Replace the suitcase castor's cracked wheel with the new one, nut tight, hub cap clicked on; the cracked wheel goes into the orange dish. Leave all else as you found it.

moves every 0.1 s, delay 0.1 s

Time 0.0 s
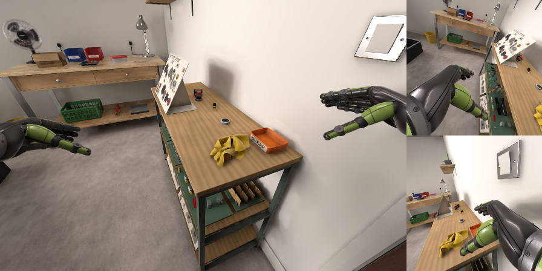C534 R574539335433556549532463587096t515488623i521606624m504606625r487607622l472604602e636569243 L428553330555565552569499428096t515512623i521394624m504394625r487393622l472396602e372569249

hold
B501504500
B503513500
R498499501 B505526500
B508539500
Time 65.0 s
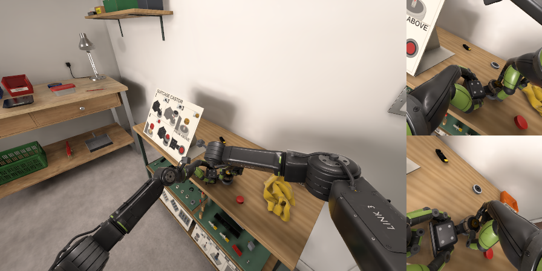C534 R529631371500600500575500566017t517524606i517569608m506544574r490541566l479539560e574566314 L512633374582557494492501400045t516483624i525423625m507423625r490457556l478459551e432611287

Rt502521490i503481489m500500497r500500497l501500497
R500499500t503525485i505476485m500500497r500500497
R500498501500497500500m500500497r500500497l501501497
R500498501500482500500t503526484i498477485m500500497r499500497
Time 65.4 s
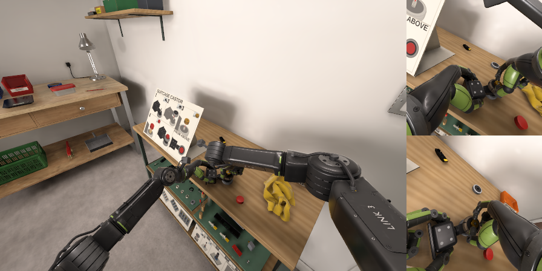C534 R529631371500600500574500567006t517532606i523563606m506544571r491541563l479539557e574566314 L512633374582557495492501400045t516483624i525423625m507423625r490457556l478459551e432611287

R502499500500466500500t506527482i503474482m500500497r499500497l500500498
R502499500501457500500m500500497r500500497l500500498
R502499501501455500500t504526482m500500497l500500498
R501499502500455500500t501524483i506475482m500500497r500501497l500501498 Lt499448477i497529492m499526491
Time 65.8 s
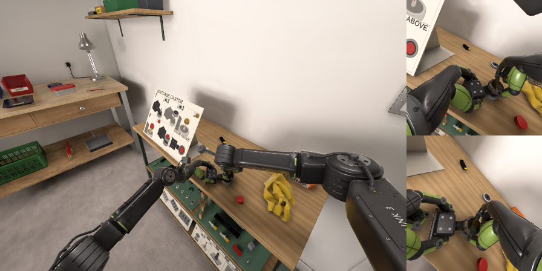C534 R529631372500600500534500594005t521533606i518564607m506544568r490540560l479540554e588563310 L512633374582557494492501400045t516483624i525423625m507423625r490457556l478459551e432611287

R499498502500455501500t498519489i504480488r500500498
R498498501501456501500t497507497i501493497m500500501r499500500l500500501
R498498500501461501500t499499500i500501500m500500502r500499502
R499499500500490500500t499497501i499503500r500500502e506504496
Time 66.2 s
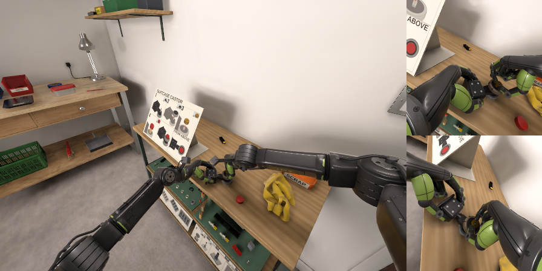C534 R529631372500600499478501598005t523533607i518563608m506544566r490541558l478541553e596561306 L512634374582557495493501400045t516483624i525423626m507423625r490457556l478459551e432611287

R500499500500524500500
R499500499500545500500t500498500i500502500
R500499499500553500500 Lt498449477i496528492m498525491
R499499498500556499500t500500499
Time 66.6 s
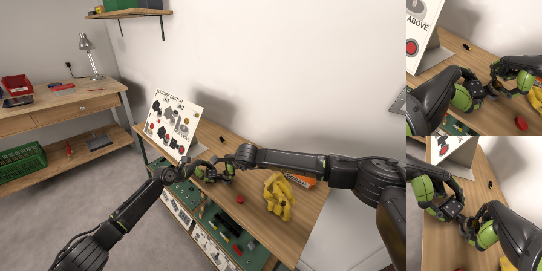C534 R529630372499600499497501600009t522530607i517566608m506544567r490540560l478540554e594563307 L512633374582557495493501400045t516483624i526423626m508423625r490457556l478459551e432611287

R500500498500557499500t498498499m500500503r500500502l500500502
R499499499500557499500t497498500m500500505r500501503
R500500498499557499500t497498500m500500505r500500504l500500503 Lt499448477m499526491
R499500498499555499500t497503499i500498499m500500504r500500504l501499504
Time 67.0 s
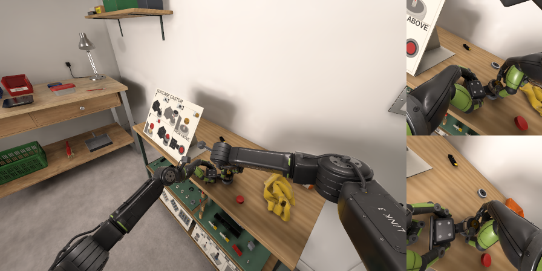C534 R529630372499600500571501570011t520529606i518566608m506544570r490541562l478540556e576567313 L512633374582557495493501400045t516483624i525423626m507423625r490457556l478459551e432611287

R499500498499551499500t499512495i502490495m500500501r500500501l501499501
R499500498499539499500t501522490i503481490m500500497r500500498l501500498e456500501
R501499499500504499500t503526485i505477486
R502498500500470499500t503521489i504481489m500500497r500500497
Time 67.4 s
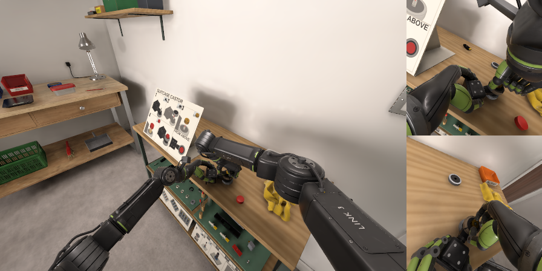C534 R529631371499600500600501506006t517532605i518563606m506544572r490541564l479539558e556569315 L512633374582557494493501400045t516483624i525423626m509423625r490457556l478459551e432611286

R503498500501452500500m500500497r500500497l500500498
R503499500501445500500t503519489i504481489m500500497l500500498
R502499501501443500500t503517490i503483490m500500497r500500497l500501498
R502499501500443500500t503515492i503485492m500500497l500501498
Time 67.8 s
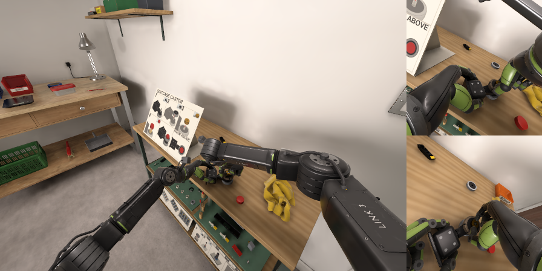C534 R529631371500600500579500561006t517533606i518564607m506544568r490540560l479540555e572566314 L512634374582557494493501400045t516483624i525423626m509423625r490457556l478459551e432611286

R500499502500443500500t503513493i500487493m500500497r500501497l500501498
R498498502501443500500t504511495i495489494
R499498501501446500500t501505498i501495498m500500501r499500500l501500500
R499499500501449501500t499500500i506499500r500499502l500500501e522484490
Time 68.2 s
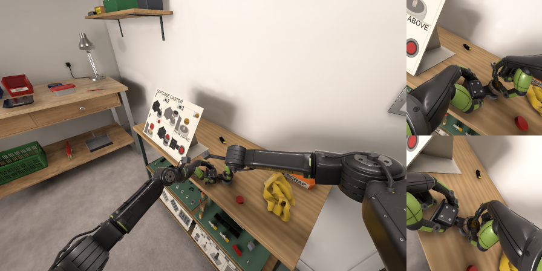C534 R529631372501600499509501600006t516533606i520563607m506544564r491541557l478541552e591561309 L512634374582557495493501400045t516483624i525423626m509423625r490457556l478459551e432611287

R498498500501467501500t499497500i506502500e508475498
R498498500501500501500 Lt500449477m497526491
R499499500500525500500
R500500499500537500500t501499500i499501500m500500502r500500501l500500501e484502508
